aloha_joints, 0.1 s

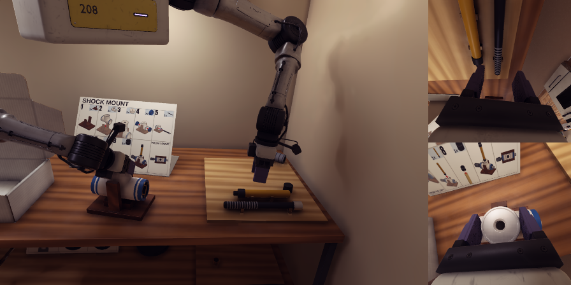R joints -39 11 -33 116 38 -79 83, 3 10 147, -40 65 -64, 85 53 0, 70. L joints 64 55 -121 108 56 -43 -75, 336 289 147, -2 -12 -99, 58 -81 9, 55. Torso joints 734. Base. Camera 657 -336 539, -58 71 -39, 76 65 6
[1.124, 0.963, -2.113, 1.893, 0.969, -0.751, -1.309, 0.58, -0.687, 0.198, -0.584, 2.024, 0.665, -1.374, 1.444, 0.74, 0.734, 0.000, 0.000, 0.000]

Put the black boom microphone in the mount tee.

[1.144, 0.955, -2.093, 1.777, 0.935, -0.797, -1.284, 0.58, -0.686, 0.198, -0.583, 2.023, 0.666, -1.378, 1.446, 0.63, 0.734, 0.000, 0.000, 0.000]
